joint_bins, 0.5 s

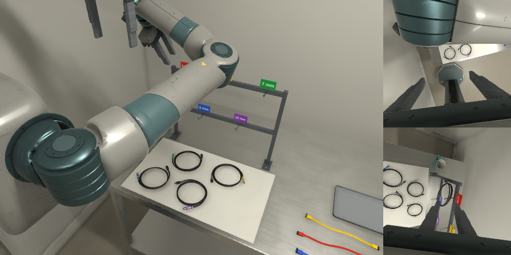R joints 94 11 -72 93 65 -107 160, 692 5 491, 47 -6 -88, 88 9 46, 40. L joints 140 17 -101 101 -43 88 -102, 443 12 639, 0 0 -100, 0 -100 0, 128. Torso joints 861. Camera -92 -582 917, 67 41 -62, 53 -85 0

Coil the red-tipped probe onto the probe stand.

132 129 125 128 133 130 131 80 128 128 128 129 128 127 128 255 129
